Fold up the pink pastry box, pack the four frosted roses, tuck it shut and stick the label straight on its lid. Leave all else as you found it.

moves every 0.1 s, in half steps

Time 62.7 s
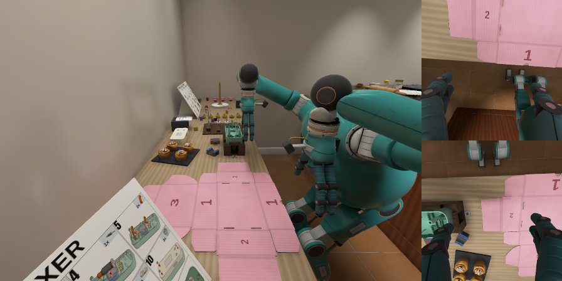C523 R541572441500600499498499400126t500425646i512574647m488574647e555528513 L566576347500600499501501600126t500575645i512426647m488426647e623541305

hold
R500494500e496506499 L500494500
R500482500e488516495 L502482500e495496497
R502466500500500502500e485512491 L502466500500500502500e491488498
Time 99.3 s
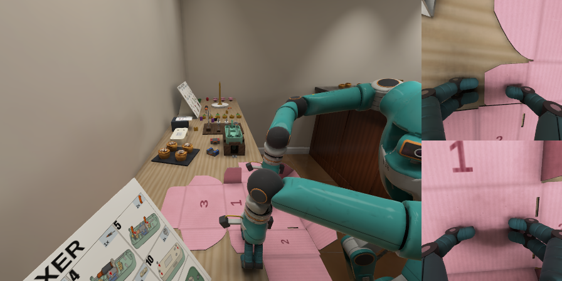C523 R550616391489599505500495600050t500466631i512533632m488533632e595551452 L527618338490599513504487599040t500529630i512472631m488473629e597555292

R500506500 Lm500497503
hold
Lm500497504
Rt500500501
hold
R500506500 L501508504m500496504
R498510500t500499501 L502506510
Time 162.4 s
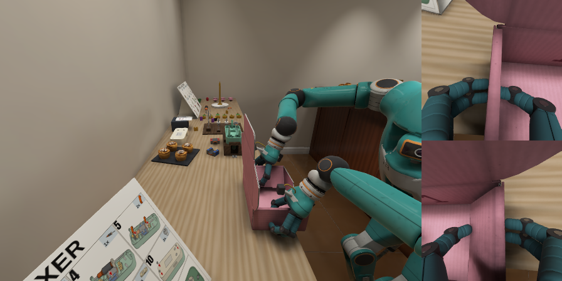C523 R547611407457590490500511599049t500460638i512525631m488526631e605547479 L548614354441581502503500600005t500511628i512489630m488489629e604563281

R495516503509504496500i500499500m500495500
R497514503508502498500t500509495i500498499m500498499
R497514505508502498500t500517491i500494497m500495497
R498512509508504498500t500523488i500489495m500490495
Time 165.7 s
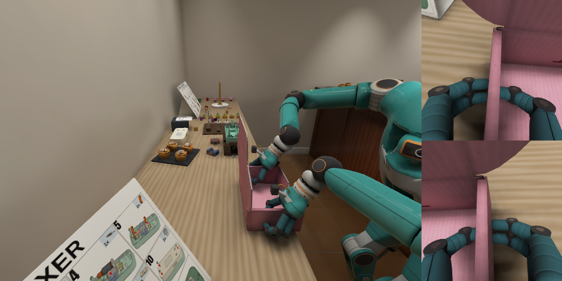C523 R540614411441581501504501600005t500484629i512506630m488506629e604550477 L543614354441581501503500600005t500511628i512489630m488489630e603563283

R446508499 L447504501
R448508499502500508500 L449504501i500505498m500505498
R446508499 L449504501501498506500
R446508499 L449504501
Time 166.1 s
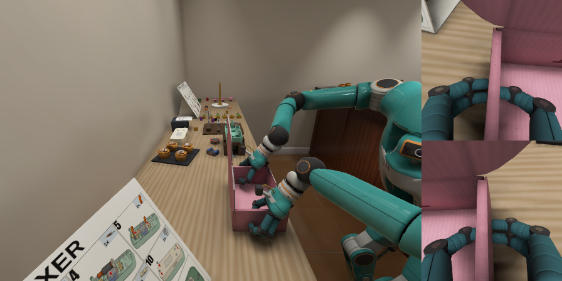C523 R530613411441580501503501600005t500484630i512506630m488506630e602550472 L533614354440580501502500600005t500511628i512489630m488489630e601562286

R446508499 L449504501
R450508498 L453502502
R468508498501500506500 L469504502
hold
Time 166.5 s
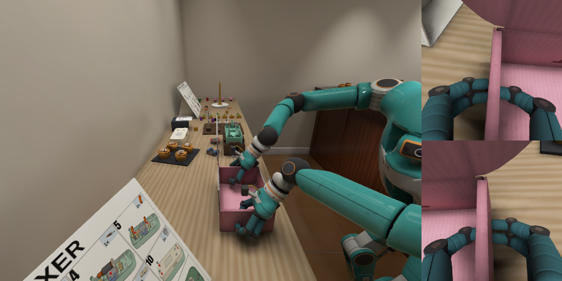C523 R520613411440580501503501600005t500484630i512506630m488506630e600550468 L523614354440580501502500600005t500511628i512489630m488489630e599561290

R496508499i500495497m500495497
R496508499 L496504501
R498502500500500500500 L498502500500500500500
hold
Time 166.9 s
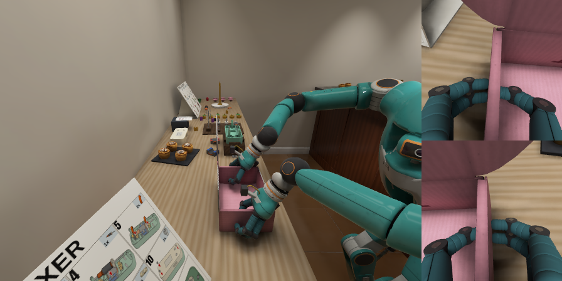C523 R520613411441581501503501600005t500484630i512506630m488506630e600550468 L523614354441581501502500600005t500511628i512489630m488489630e599561290

hold
hold
hold
hold
Rt500505497i500496498m500496498 Lt500496498i500503498m500504498
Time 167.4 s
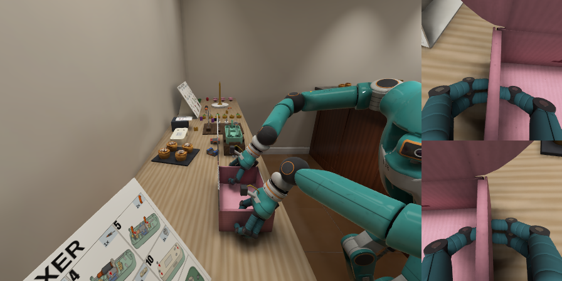C523 R520613411441581501503501600006t500483630i512506630m488506630e600550468 L523614354440580501502500600006t500512629i512489630m488488630e599561290

Rt500502499i500499499m500499499 Lt500499499i500501499m500501499
Rt500499500i500501500m500501500 Lt500501500i500499500m500499500
Rt500498500i500502500m500502500 Lt500502500i500498500m500498500
Rt500497500i500503500m500503500 Lt500503500i500497500m500497500
Rt500496500i500504500m500504500 Lt500504500i500496500m500496500
Rt500489500i500515500m500515500 Lt500513501i500488500m500488500
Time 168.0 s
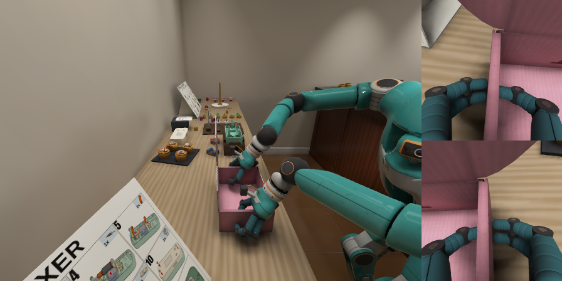C523 R520613411441580501503501600014t500479630i512510630m488510630e600550468 L523614354440580501502500600014t500516629i512485630m488485630e599561290

Rt500487500i500519500m500519500 Lt500515501i500486500m500487500
Rt500492500 Lm500489500
Lt500506501
Rt500501500
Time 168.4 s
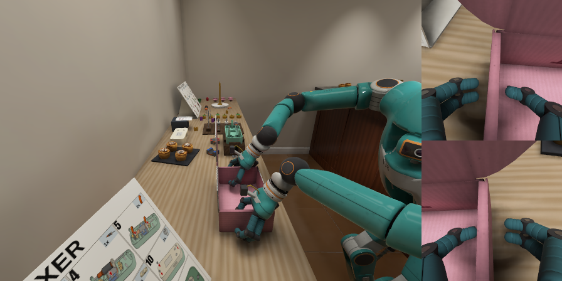C523 R520613411441580501503501600041t500470630i512527630m488527630e600550468 L523614354440580501502500600040t500529630i512473630m488473630e599561290

Lt500501500
Rt500501499 Lt500499499
Lt500499499
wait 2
R501498498 L500498500
R511482495503502505500 L504478499499502502500
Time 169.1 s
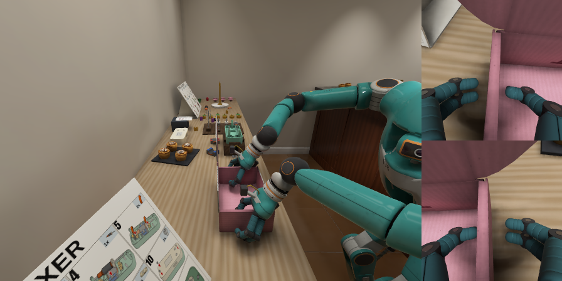C523 R520613411441580501503501600040t500471629i512528630m488528630e600550468 L523614354440580501502500600040t500529629i512472630m488472630e599561290

R521460495 L511454495499506502500
R532440498502500501500 L522434490500506500500
R542430504501500498500 L533428485499504496500
R545430513 L543426473501502496500
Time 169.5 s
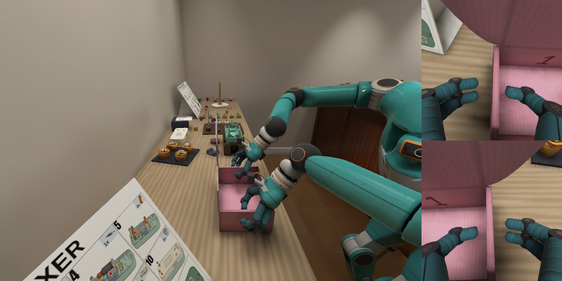C523 R527602411439580503503499600040t500471629i512528630m488528630e601544472 L528601352441580503506500600040t500529629i512472630m488472630e600555285

R543432522 L551430456501502496500
R537446530 L553442435502502493500
R530456536 L552452421504502491500
R526464539501500498500 L552460414503502489500
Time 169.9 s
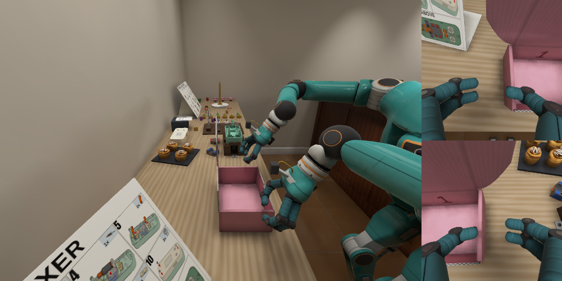C523 R535589417440580503504499600040t500471629i512528630m488528630e606537481 L539588338444583505507498600040t500529629i512472630m488472630e608546270

R524464539 L552458412503502489500
R526464539499500496500 L552458412503502489500
R527462541 L550458413503502489500
R525464541 L550458415503502489500
